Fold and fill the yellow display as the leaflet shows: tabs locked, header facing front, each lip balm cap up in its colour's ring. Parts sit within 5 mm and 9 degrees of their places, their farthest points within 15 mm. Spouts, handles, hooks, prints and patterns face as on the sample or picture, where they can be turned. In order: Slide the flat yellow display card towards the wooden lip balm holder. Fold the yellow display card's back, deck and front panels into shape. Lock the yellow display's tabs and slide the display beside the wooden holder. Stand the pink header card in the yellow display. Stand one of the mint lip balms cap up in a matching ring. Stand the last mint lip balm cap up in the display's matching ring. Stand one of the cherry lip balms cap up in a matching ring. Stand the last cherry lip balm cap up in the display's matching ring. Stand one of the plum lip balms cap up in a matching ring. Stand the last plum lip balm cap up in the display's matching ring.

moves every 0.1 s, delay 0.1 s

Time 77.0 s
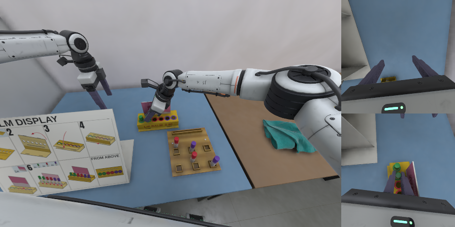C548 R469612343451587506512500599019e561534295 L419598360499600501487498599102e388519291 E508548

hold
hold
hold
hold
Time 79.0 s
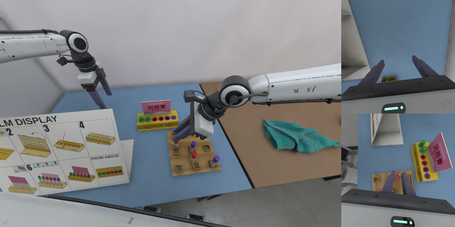C548 R504600311451587506512500599025e602515279 L419598360499600501487498599102e388519291 E508548

R501507501
R501515501
R500519501
R500520500
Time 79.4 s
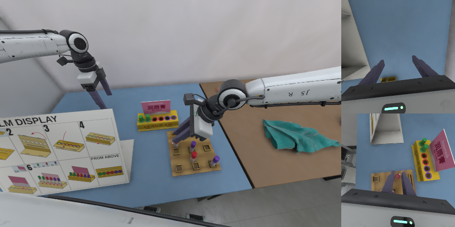C548 R504605311451587506512500599025e601517280 L419597360499600502487498599102e388518291 E508548

R500518500
R500515500
R500508500
hold
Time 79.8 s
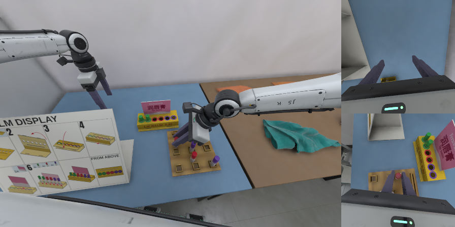C548 R504611311451587506512500599025e600520281 L419597360499600502487498599102e388518291 E508548

R500500500
R500500500500500500491
hold
hold
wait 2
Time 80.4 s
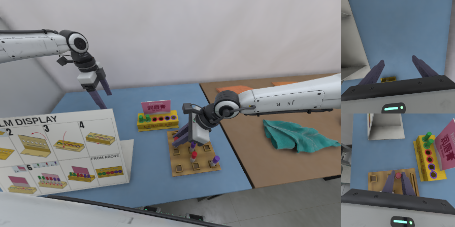C548 R504611311451587506512500599018e600520281 L419598360499600502487498599102e388518291 E508548

hold
hold
R500500500500500500497
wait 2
R500490500
R499479502
R494471509
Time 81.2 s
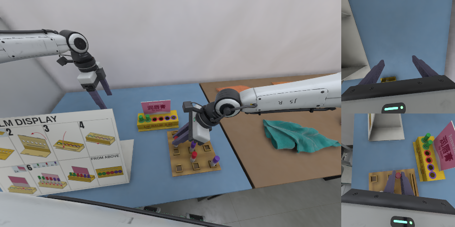C548 R504607311451587506512500599018e601519280 L419598360499600501487498599102e388519291 E508548

R486471517
R477482527
R471495535e468505519
R468502538e462511521
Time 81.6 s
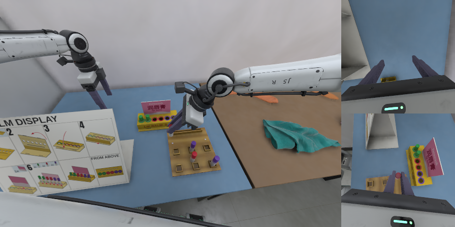C548 R495599322451587506512500599018e592518286 L419597360499600502487498599102e388519291 E508548

R468503538e462515519
R469503537e462516516
R471503536e461514513
R477503529
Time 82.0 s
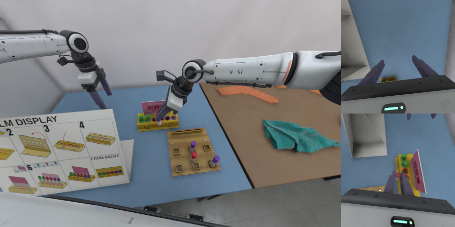C548 R481600338451587505512501599018e575525293 L419598360499600502487498599102e388519291 E508548

R484502520
R492500511
hold
hold
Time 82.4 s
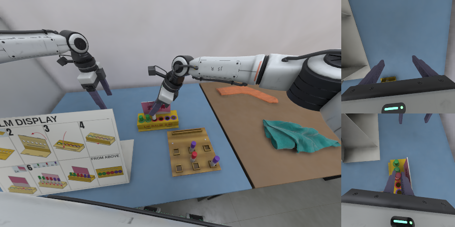C548 R477601344451587506512500599018e568527294 L419598360499600502487498599102e388519291 E508548

hold
hold
hold
R501503501
R501507502
